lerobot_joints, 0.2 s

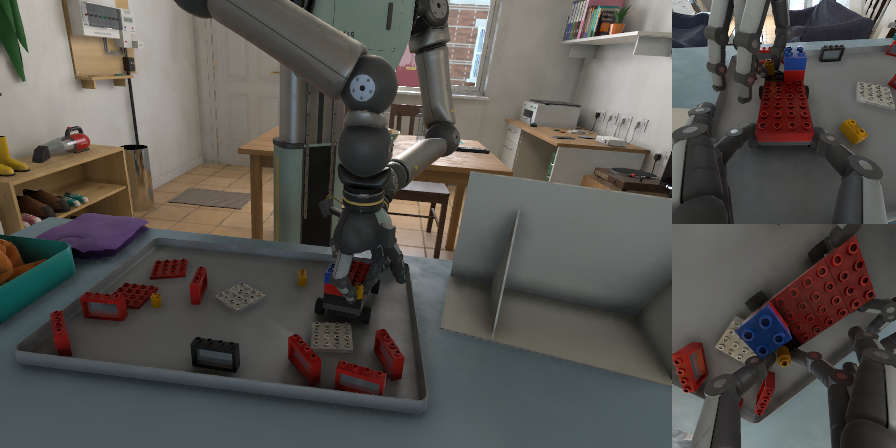R joints 84 43 -111 83 -62 3 29, 550 -287 71, -3 8 -100, -20 98 8, 15, tips 0 -18 144, 23 78 145, 0 14 146, -23 78 145. L joints 17 11 -76 89 16 -26 108, 450 -215 50, 60 -67 -43, -77 -64 -7, 58, tips 0 40 145, 23 -82 144, 0 -36 146, -23 -84 143. Torso joints 789. Base. Camera 984 -638 410, -76 52 -38, 54 84 6
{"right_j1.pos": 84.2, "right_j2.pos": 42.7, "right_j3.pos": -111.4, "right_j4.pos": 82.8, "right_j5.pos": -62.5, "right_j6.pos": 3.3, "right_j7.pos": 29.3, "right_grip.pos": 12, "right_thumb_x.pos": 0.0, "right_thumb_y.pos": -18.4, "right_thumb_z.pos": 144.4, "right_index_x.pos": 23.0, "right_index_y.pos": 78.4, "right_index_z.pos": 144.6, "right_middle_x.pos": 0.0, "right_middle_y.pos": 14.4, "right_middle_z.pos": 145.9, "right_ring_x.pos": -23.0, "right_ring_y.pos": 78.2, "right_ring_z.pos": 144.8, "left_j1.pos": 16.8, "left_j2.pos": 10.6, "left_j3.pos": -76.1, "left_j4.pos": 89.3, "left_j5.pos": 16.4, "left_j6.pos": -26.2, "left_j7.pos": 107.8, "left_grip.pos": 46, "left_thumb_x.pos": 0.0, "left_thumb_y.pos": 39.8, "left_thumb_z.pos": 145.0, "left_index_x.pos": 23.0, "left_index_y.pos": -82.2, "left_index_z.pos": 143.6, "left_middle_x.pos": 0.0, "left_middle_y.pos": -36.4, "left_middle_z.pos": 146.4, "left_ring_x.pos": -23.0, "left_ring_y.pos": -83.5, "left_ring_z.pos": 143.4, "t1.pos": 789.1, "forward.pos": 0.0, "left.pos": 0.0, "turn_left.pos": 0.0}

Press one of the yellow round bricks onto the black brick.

{"right_j1.pos": 84.1, "right_j2.pos": 42.7, "right_j3.pos": -111.5, "right_j4.pos": 82.7, "right_j5.pos": -62.4, "right_j6.pos": 3.3, "right_j7.pos": 29.3, "right_grip.pos": 24, "right_thumb_x.pos": 0.0, "right_thumb_y.pos": -23.4, "right_thumb_z.pos": 144.4, "right_index_x.pos": 23.0, "right_index_y.pos": 95.4, "right_index_z.pos": 135.6, "right_middle_x.pos": 0.0, "right_middle_y.pos": 24.4, "right_middle_z.pos": 145.9, "right_ring_x.pos": -23.0, "right_ring_y.pos": 95.2, "right_ring_z.pos": 135.8, "left_j1.pos": 16.8, "left_j2.pos": 10.6, "left_j3.pos": -76.1, "left_j4.pos": 89.1, "left_j5.pos": 16.4, "left_j6.pos": -26.2, "left_j7.pos": 107.8, "left_grip.pos": 35, "left_thumb_x.pos": 0.0, "left_thumb_y.pos": 28.0, "left_thumb_z.pos": 143.7, "left_index_x.pos": 23.0, "left_index_y.pos": -82.1, "left_index_z.pos": 143.7, "left_middle_x.pos": 0.0, "left_middle_y.pos": -19.7, "left_middle_z.pos": 143.4, "left_ring_x.pos": -23.0, "left_ring_y.pos": -88.1, "left_ring_z.pos": 139.3, "t1.pos": 788.9, "forward.pos": -0.2, "left.pos": 0.0, "turn_left.pos": 0.0}
